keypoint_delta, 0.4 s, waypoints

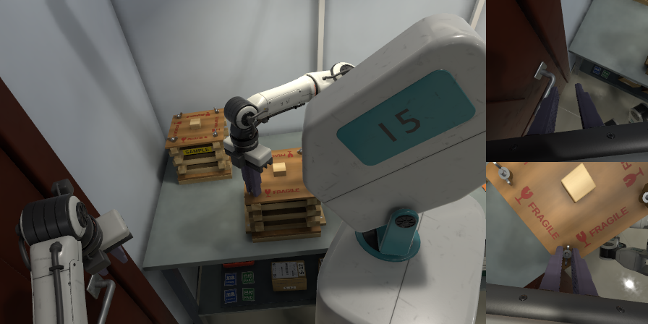R -57 623 589, 0 100 1, 71 0 -70, 16. L -344 517 323, -22 92 32, 81 0 58, 31. Base. Camera 846, -9 66 75, 99 14 0

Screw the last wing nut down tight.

R500501500480500519520500480 L500500500 B500500500
